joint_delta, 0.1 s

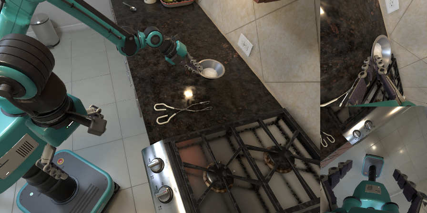R joints -28 23 96 0 90 28, 528 92 323, 0 0 -100, 0 -100 0, 116. L joints 46 43 138 16 43 -112, 588 678 133, 64 38 -66, 57 34 75, 7. Torso joints 259. Camera 789 11 753, -31 52 -80, 87 49 -2

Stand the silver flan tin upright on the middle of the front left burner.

L455481510512499484493
